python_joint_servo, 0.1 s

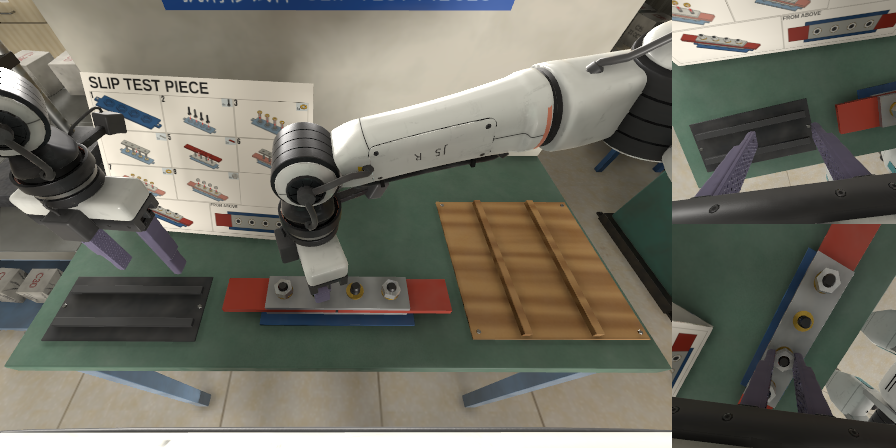R joints 95 8 -103 104 -88 77 -14, 355 28 871, 0 0 -100, -95 -32 0, 26. L joints 104 68 -107 123 -88 84 -131, 375 292 914, 0 0 -100, -8 -100 0, 80. Torso joints 352. Base. Head 0 53. Camera 144 0 1313, 61 0 -80, 0 -100 0
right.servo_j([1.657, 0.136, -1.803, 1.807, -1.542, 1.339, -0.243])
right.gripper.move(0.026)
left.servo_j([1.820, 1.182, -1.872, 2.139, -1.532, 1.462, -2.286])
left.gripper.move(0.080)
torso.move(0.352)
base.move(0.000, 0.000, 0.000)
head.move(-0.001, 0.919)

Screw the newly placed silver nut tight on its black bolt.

right.servo_j([1.701, 0.132, -1.815, 1.808, -1.498, 1.326, 0.261])
right.gripper.move(0.000)
left.servo_j([1.840, 1.184, -1.860, 2.138, -1.509, 1.484, -2.289])
torso.move(0.343)
